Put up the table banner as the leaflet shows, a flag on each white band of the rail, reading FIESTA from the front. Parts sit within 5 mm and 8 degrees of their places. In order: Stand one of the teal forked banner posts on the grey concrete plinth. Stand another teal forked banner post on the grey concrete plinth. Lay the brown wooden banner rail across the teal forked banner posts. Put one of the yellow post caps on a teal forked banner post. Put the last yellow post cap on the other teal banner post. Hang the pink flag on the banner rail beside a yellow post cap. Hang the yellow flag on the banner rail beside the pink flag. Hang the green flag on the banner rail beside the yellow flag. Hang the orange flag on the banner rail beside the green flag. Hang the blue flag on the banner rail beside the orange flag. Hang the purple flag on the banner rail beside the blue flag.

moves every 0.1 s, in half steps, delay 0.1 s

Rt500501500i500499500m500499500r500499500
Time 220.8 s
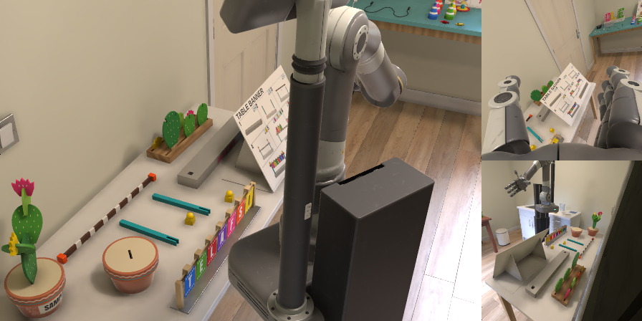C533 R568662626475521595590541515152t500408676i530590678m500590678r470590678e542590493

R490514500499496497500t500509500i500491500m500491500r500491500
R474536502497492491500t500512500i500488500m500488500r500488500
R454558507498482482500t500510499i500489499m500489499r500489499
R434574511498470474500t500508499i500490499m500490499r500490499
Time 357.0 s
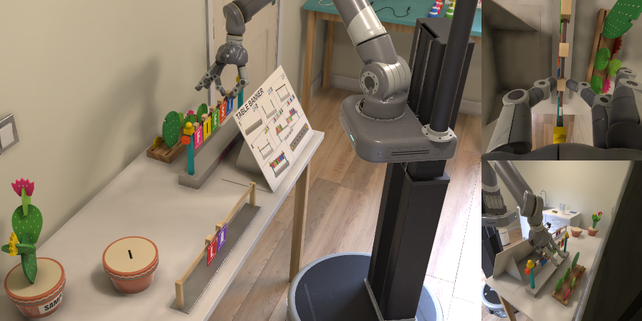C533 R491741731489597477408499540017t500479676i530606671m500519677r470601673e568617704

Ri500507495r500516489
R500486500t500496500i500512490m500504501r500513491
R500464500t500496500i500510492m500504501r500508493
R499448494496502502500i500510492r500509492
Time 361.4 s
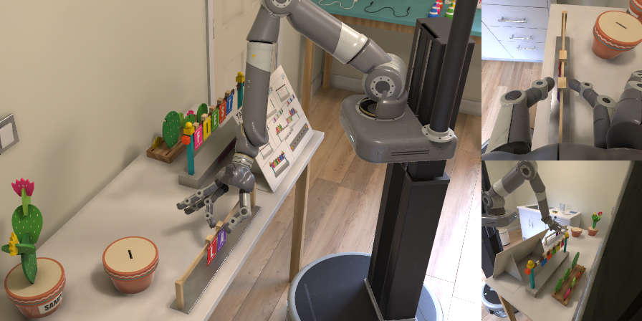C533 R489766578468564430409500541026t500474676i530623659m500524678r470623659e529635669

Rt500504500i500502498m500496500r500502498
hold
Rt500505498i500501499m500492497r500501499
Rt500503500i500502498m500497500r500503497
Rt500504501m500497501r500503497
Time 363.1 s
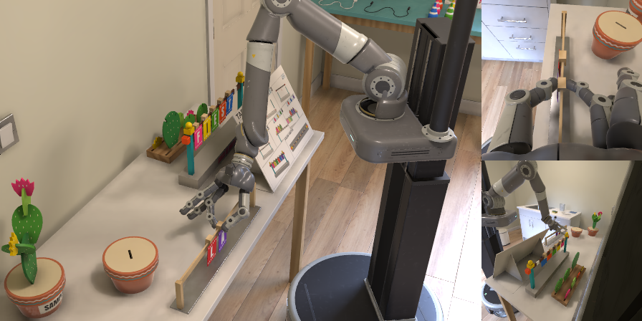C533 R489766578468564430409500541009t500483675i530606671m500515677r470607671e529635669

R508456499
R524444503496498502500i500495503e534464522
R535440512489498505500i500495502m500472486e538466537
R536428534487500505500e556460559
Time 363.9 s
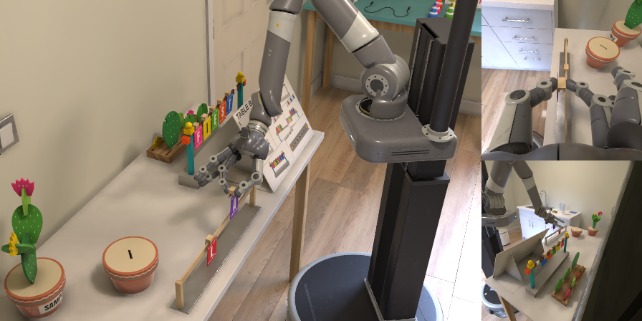C533 R499737591466554423409500541009t500483675i530597675m500515677r470608670e557612684

R510422590494498499500e602442508
R507426597
R504432601500500498500
R502436605502500496500
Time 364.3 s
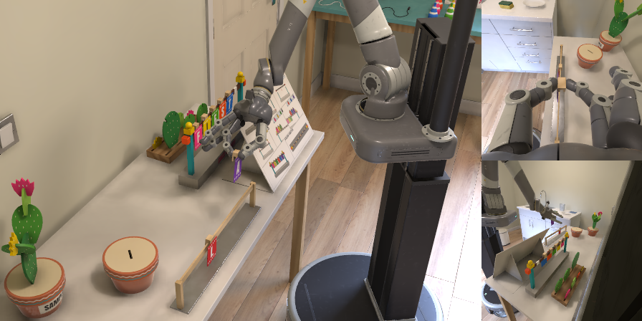C533 R501720611465552422409500541009t500483675i530595677m500515677r470608670e579599680

R502438607505500495500
R499446613507500495500
R499452615507500495500
R500458619507500495500
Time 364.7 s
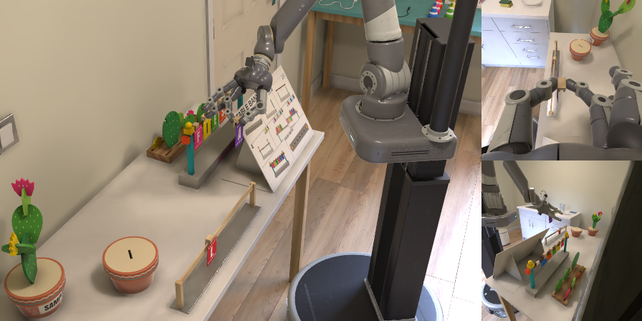C533 R501707635466557425409501542009t500483675i530595677m500515677r470608670e591594672

R500464621509500493500
R500472621509500493500
R502480623507500495500
R501490627e497518562
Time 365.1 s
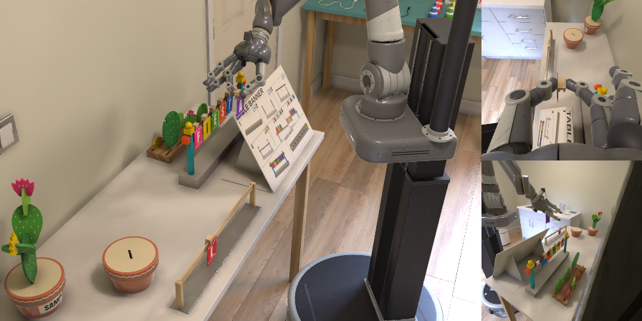C533 R501700662468563430410502543009t500483675i530595677m500515677r470608670e592595676

R501498629e495526576
R503508627e493532578
R504516621e491536577
R504526619
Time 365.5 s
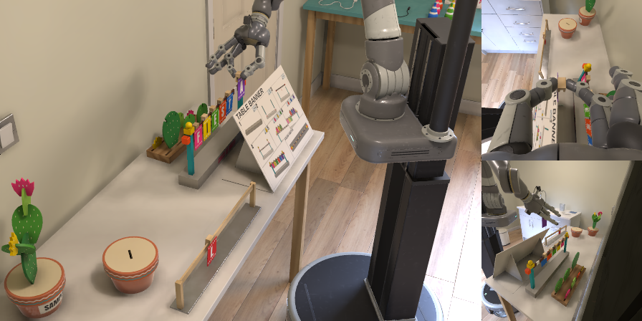C533 R502699686468564430410502543009t500483675i530595677m500515677r470608670e591600689

R504536619
R505544615
R503552611
R504562605
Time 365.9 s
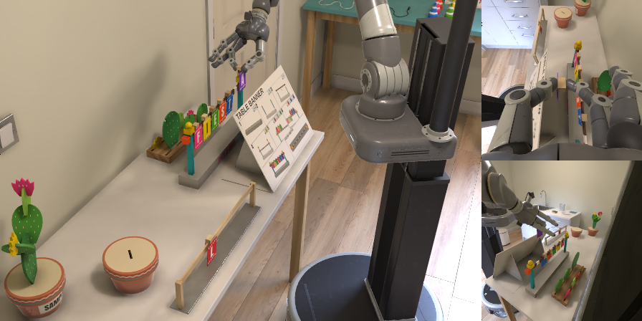C533 R502707713469564430410503543009t500483675i530595677m500515677r470608670e588611707

R500570601
R497578594
R492580584
R484574565
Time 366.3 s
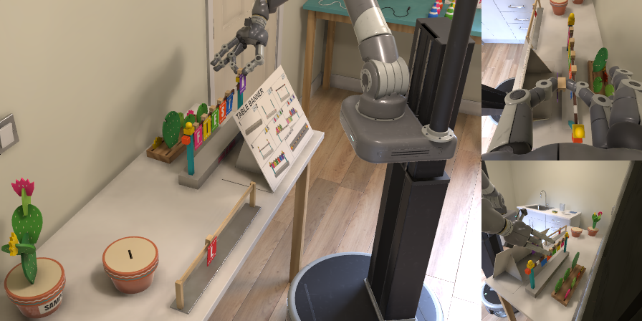C533 R502722736469564429409503542009t500483675i530595677m500515677r470608670e583628723

R479560544
R484534520
R491510505
hold
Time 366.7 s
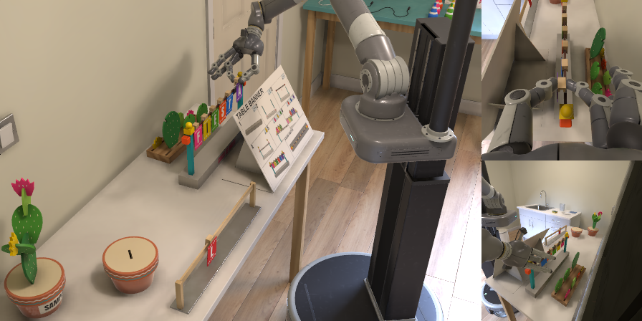C533 R499735746469564429409503542009t500483675i530595677m500515677r470608670e578642731

hold
R498500500502502500500
hold
hold
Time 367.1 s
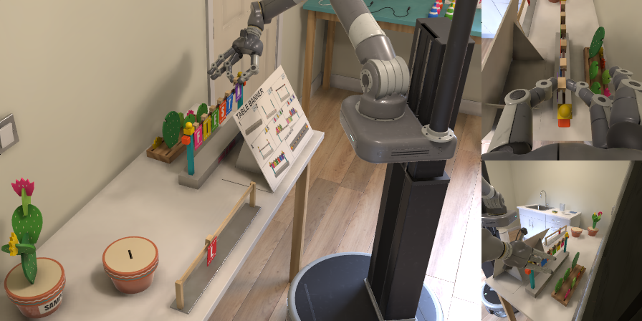C533 R499735747468564430410502543009t500483675i530595677m500515677r470608670e578642731

hold
hold
R498502502
R496506504
R496510504
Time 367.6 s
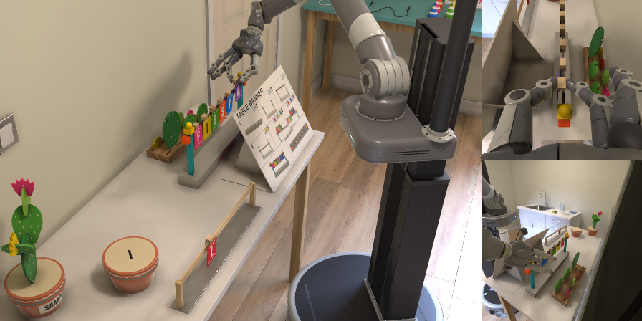C533 R498735747468564431410502543009t500483675i530595677m500515677r470608670e578642731

R498510502
R500508500
R500510498
R500512498
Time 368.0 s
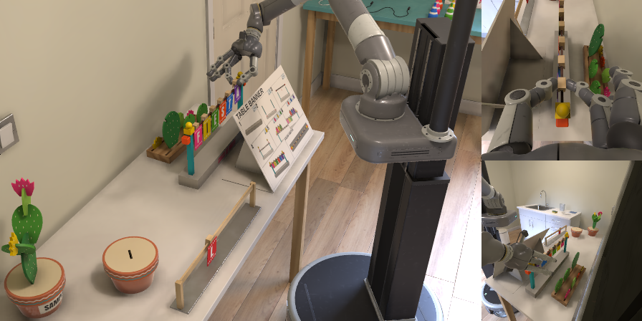C533 R498737747468564430410502543009t500483675i530595677m500515677r470608670e578644732

R500510500
R500510500
R500510500
R500510500
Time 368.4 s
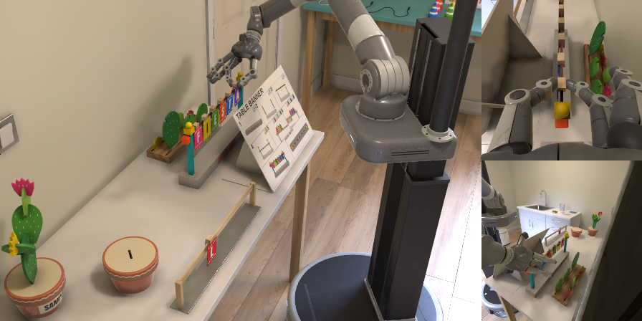C533 R498740747468564430410502543009t500483675i530595677m500515677r470608670e577645732

hold
hold
Rt500517493m500473487
R500500498500498500500t500508497m500487495
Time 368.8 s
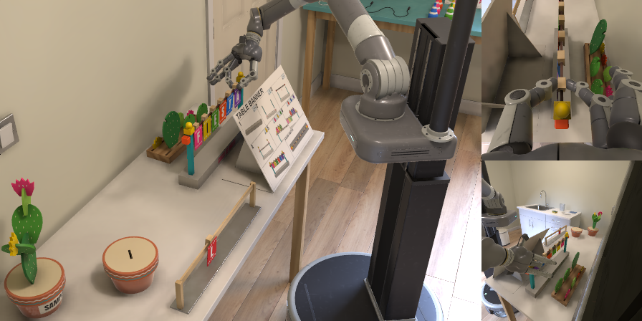C533 R498741747468564430410502543009t500483675i530595677m500515677r470608670e577646733

Rt500499500m500500501
Rt500498500m500501500
Rt500497500m500502500
Rm500502499
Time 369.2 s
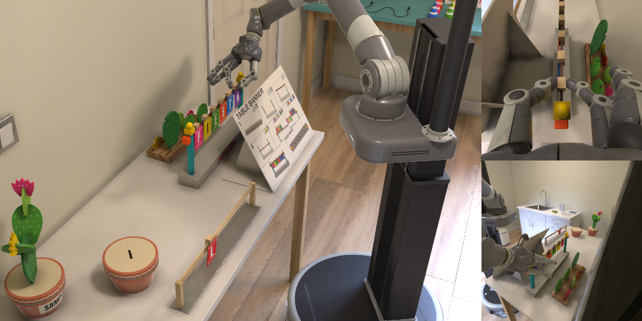C533 R498741747469564430410502543014t500480675i530595677m500517678r470608670e577646733

hold
hold
Ri500514493m500501500r500507495
Rt500499500i500517491m500501500r500512491
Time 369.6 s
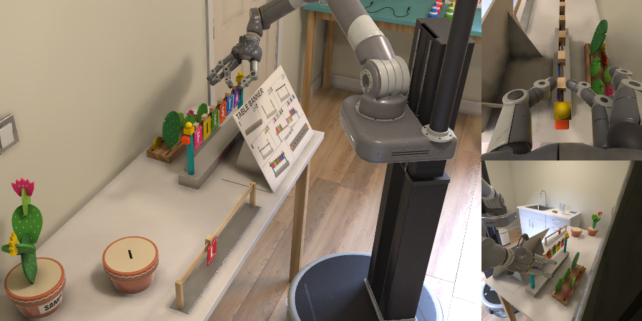C533 R498741747469564430410502543017t500479675i530595676m500519677r470608670e577646733

Ri500516490m500501500r500511491
Ri500513491r500509492
Rt500499500i500512490r500505496
Rt500498500i500510492m500502500r500507494
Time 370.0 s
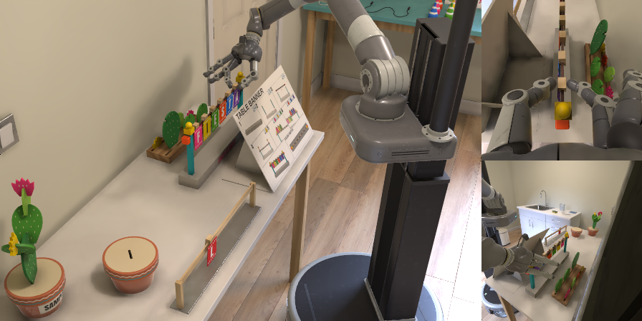C533 R498741747469564430410502543018t500478675i530617664m500520678r470618663e577646733

R500486500t500495500m500505500r500505496
R500464500t500498500m500502500r500504496
R509448495t500491500i500503497m500509500
R524444487t500484500m500516500
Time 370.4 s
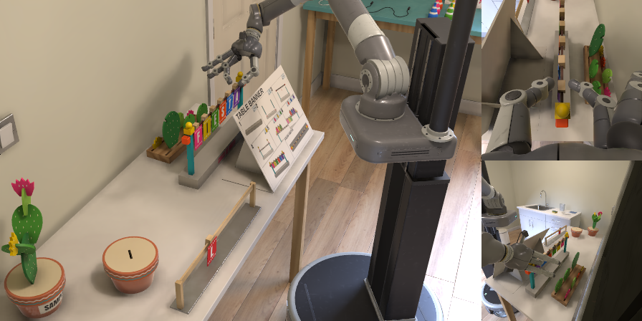C533 R498736747469564430410502543025t500475676i530623658m500523678r470623658e577644732

R545438477t500483500i500502498m500516500
R566428469500498502500i500504497
R579422465t500494500
R585424464i500502498e564424451
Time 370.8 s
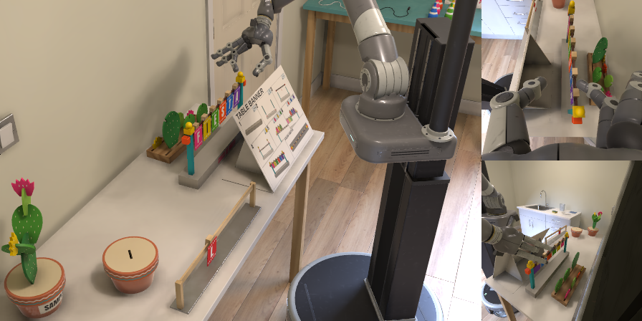C533 R509721742468565431410501543057t500459676i530624658m500539678r470624657e585630726

R587428462500500500500
R589432464
R574442466498498502500
R555458474
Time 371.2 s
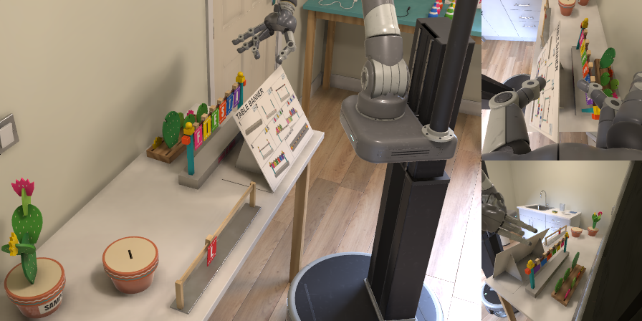C533 R529706734466565432410499544059t500457676i530625656m500540678r470624657e599613712

R532478486
R513492495
hold
hold
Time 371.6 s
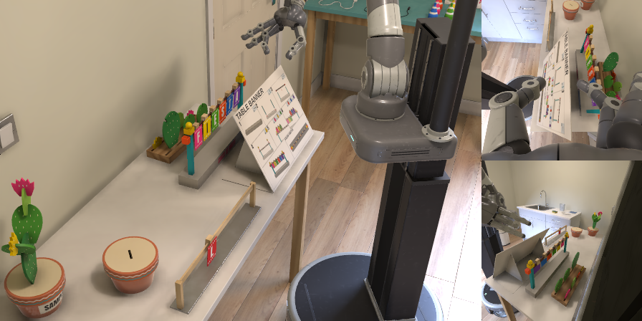C533 R535701731467564431410499543059t500457676i530625656m500540678r470624657e603607706

hold
hold
hold
hold
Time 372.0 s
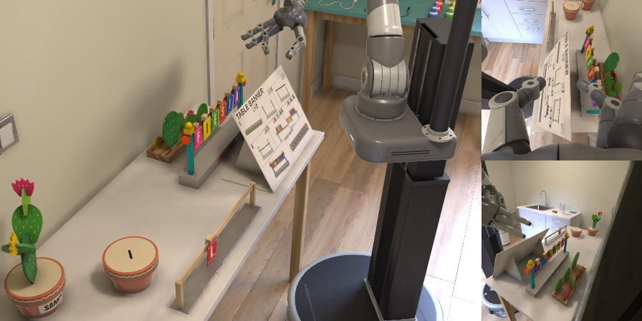C533 R535701731467564431409500543059t500457676i530625656m500540678r470624657e603608706

hold
hold
hold
hold
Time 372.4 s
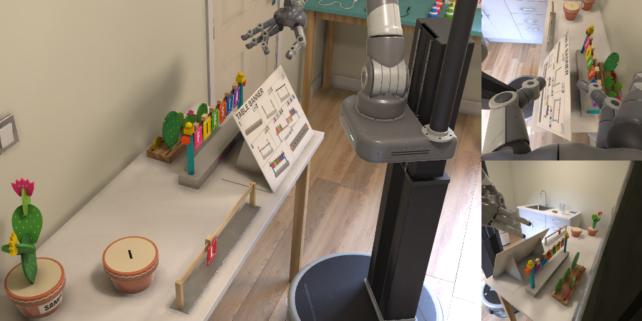C533 R535701731467564431409500542059t500457676i530625656m500540678r470624657e603608707

done
